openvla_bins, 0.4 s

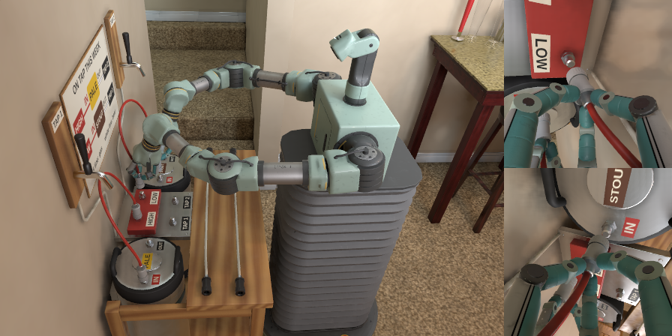R -341 -41 1489, -34 88 33, 89 42 -17, 14, tips 0 -11 145, 18 9 146, -10 8 146. L -382 18 1397, -43 60 68, -67 29 -68, 14, tips 0 12 146, 17 -9 146, -11 -8 146. Base. Camera 1045, 4 -78 -63

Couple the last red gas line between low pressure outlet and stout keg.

128 128 128 128 128 128 1 128 128 128 128 128 128 128 128 128 129 128 127 128 128 128 0 128 128 128 128 128 128 128 128 128 128 128 128
